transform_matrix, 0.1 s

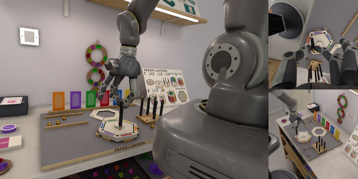R 411 -45 175, 5 -1 -100, 100 -3 5, 9, tips 0 -17 175, 30 94 176, 0 15 177, -30 94 176. Base. Camera 38 386 351, 58 -78 -21, -78 -61 10
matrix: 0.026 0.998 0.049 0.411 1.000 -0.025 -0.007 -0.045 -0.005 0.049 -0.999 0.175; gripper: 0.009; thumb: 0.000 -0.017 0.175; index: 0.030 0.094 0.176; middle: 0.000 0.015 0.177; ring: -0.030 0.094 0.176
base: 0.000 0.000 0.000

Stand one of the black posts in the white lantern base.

matrix: 0.025 0.998 0.051 0.410 1.000 -0.025 0.001 -0.032 0.002 0.051 -0.999 0.165; gripper: 0.000; thumb: 0.000 -0.010 0.173; index: 0.030 0.095 0.176; middle: 0.000 0.002 0.172; ring: -0.030 0.095 0.176
